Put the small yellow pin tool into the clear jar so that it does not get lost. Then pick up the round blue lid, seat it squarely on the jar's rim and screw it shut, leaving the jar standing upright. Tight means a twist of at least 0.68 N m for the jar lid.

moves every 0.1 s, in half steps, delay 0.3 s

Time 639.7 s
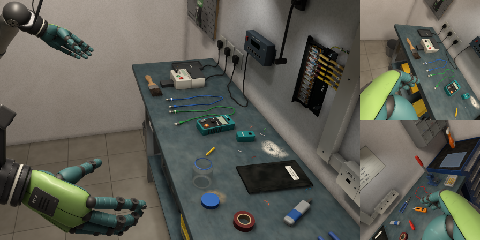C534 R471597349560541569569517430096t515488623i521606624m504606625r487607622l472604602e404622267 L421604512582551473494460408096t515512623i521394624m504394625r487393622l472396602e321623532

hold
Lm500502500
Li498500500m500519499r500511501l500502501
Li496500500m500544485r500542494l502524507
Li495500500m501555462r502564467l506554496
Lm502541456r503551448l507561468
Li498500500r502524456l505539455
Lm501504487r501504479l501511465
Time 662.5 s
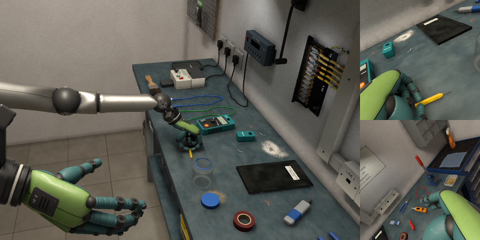C534 R471597349560541569569517430096t515488623i521606624m504606625r487607622l472604602e404622267 L514696491504595470401500487000t517465606i519446608m507456568r490459560l479460554e405639489

L504436484519508497500
L505428479528510497500
L507428473532512498500
L507428471534514496500i501503498
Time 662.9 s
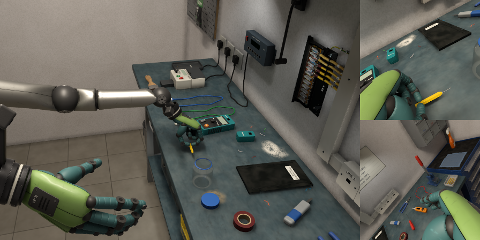C534 R471597349560541569569517430096t515488623i521606624m504606625r487607622l472604602e404622267 L514688490504596474401501488000t518464606i519446608m507456568r490459560l479460554e404639492

L507430471534514496500i501504498
L507438471534512496500i501503498m500500499
L508446467532512496500
L509456463534514496500
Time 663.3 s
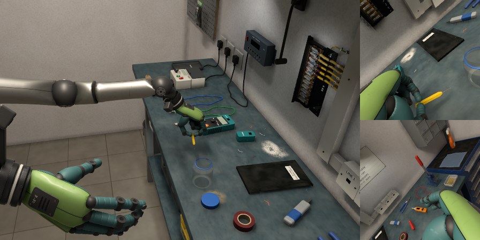C534 R471597349560541569569517430096t515488623i521606624m504606625r487607622l472604602e404622267 L516671485506600499400506500000t518464606i519446608m507456568r490459560l479460554e405633494

L510464461534514496500t500498499m500500501
L512470460534512494500e517478484
L512480460534512494500
L511488455534512496500
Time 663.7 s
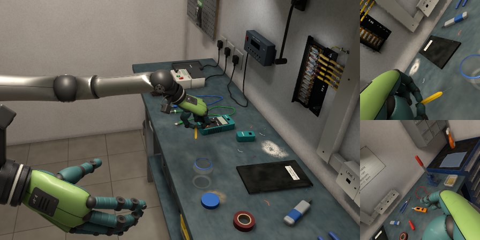C534 R471597349560541569569517430096t515488623i521606624m504606625r487607622l472604602e404622267 L518659479510597524401508511000t518464606i519446608m507456567r490459560l479460554e408628491

L512494452534512496500
L514494454534512496500
L513496456534512496500
L511498455532514496500
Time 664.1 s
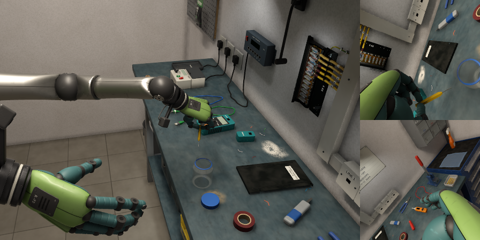C534 R471597349560541569569517430096t515488623i521606624m504606625r487607622l472604602e404622267 L521655470517587547403507522000t518464606i519446608m507456568r490459560l479460554e412626486

L511498457530512495500
L510498468524508496500
L506498477517506498500
L502498490509504498500
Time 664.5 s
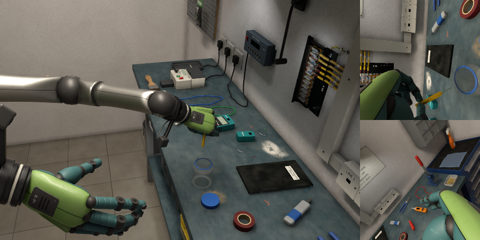C534 R471597349560541569569517430096t515488623i521606624m504606625r487607622l472604602e404622267 L524654461525572565406503533000t518464606i519446608m507456568r490459560l479460554e416625479

L500500498
hold
hold
L499514498
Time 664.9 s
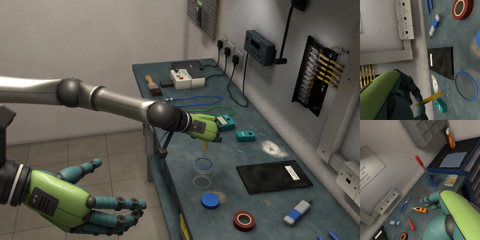C534 R471597349560541569569517430096t515488623i521606624m504606625r487607622l472604602e404622267 L525653457529564571407501537000t518464606i519446608m507456568r490459560l479460554e417625477

L497528495
L496542491500500502500
L497548489
L497550489
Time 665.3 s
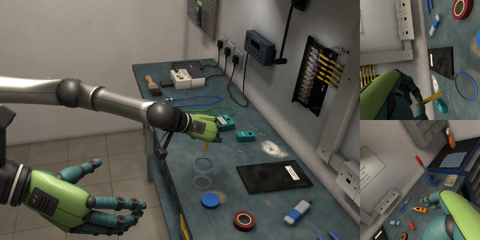C534 R471597349560541569569517430096t515488623i521606624m504606625r487607622l472604602e404622267 L525654457529564571407501537000t518464606i519446608m507456568r490459560l479460554e416625477

L498544491
L498536493e500510494
L498526493i500502499
L499514498t500499500i500501500
